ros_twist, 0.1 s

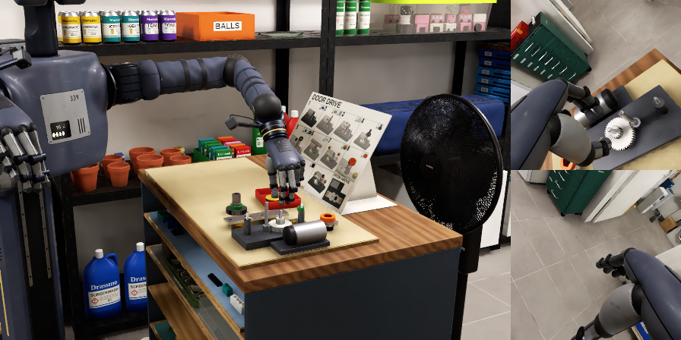R 454 -353 306, 0 0 -100, 100 0 0, 96, tips 15 -12 123, 21 106 124, 4 106 125, -13 107 122, -28 104 102. L 555 257 117, 1 0 -100, -86 50 -1, 33, tips 15 -23 124, 24 -71 125, 6 -71 125, -10 -40 65, -21 -39 59. Base. Camera 1283 -882 590, -55 78 -29, 82 58 0

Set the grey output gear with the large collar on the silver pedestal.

right_twist: {linear: {x: 0.000, y: 0.000, z: 0.000}, angular: {x: 0.00, y: 0.00, z: 0.00}}
right_gripper: {position: 0.096}
right_thumb: {thumb_x: 0.000, thumb_y: 0.000, thumb_z: 0.000}
right_index: {index_x: 0.000, index_y: 0.000, index_z: 0.000}
right_middle: {middle_x: 0.000, middle_y: 0.000, middle_z: 0.000}
right_ring: {ring_x: 0.000, ring_y: 0.000, ring_z: 0.000}
right_little: {little_x: 0.000, little_y: 0.000, little_z: 0.000}
left_twist: {linear: {x: -0.111, y: 0.043, z: 0.046}, angular: {x: 0.00, y: 0.00, z: 0.00}}
left_gripper: {position: 0.054}
left_thumb: {thumb_x: -0.001, thumb_y: 0.080, thumb_z: 0.000}
left_index: {index_x: 0.000, index_y: -0.085, index_z: 0.000}
left_middle: {middle_x: 0.000, middle_y: -0.085, middle_z: 0.000}
left_ring: {ring_x: 0.000, ring_y: 0.000, ring_z: 0.000}
left_little: {little_x: 0.000, little_y: 0.000, little_z: 0.000}
cmd_vel: {linear: {x: 0.000, y: 0.000}, angular: {z: 0.00}}
